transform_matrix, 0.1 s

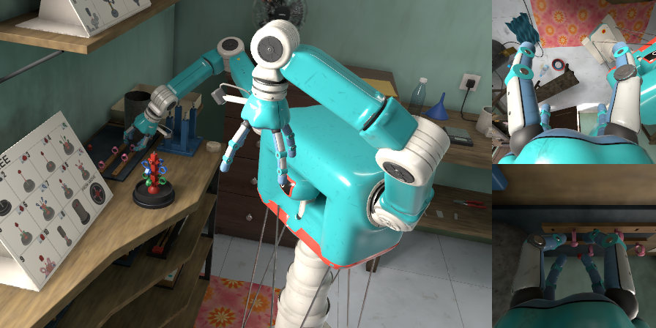R 366 -615 880, 38 -33 -86, 92 13 36, 36, tips 0 -25 123, 26 0 123, 0 25 123, -25 0 123. L 412 204 1260, 0 0 -100, 0 -100 0, 126, tips 0 73 123, 73 0 123, 0 -73 123, -73 0 123. Base. Camera 864 817 1679, -49 -72 -49, -85 51 10
right matrix: 0.008 0.924 0.383 0.366 0.934 0.130 -0.332 -0.615 -0.356 0.361 -0.862 0.880; gripper: 0.036; thumb: 0.000 -0.025 0.123; index: 0.026 0.000 0.123; middle: 0.000 0.025 0.123; ring: -0.025 0.000 0.123
left matrix: 1.000 -0.002 -0.002 0.412 -0.002 -1.000 -0.003 0.204 -0.002 0.003 -1.000 1.260; gripper: 0.126; thumb: 0.000 0.073 0.123; index: 0.073 0.000 0.123; middle: 0.000 -0.073 0.123; ring: -0.073 0.000 0.123
base: 0.000 0.000 0.000

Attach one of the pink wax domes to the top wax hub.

right matrix: 0.009 0.924 0.383 0.372 0.934 0.129 -0.332 -0.620 -0.356 0.361 -0.862 0.867; gripper: 0.029; thumb: 0.000 -0.020 0.123; index: 0.022 0.000 0.123; middle: 0.000 0.021 0.123; ring: -0.020 0.000 0.123
left matrix: 1.000 -0.002 -0.003 0.413 -0.002 -1.000 -0.003 0.204 -0.003 0.003 -1.000 1.260
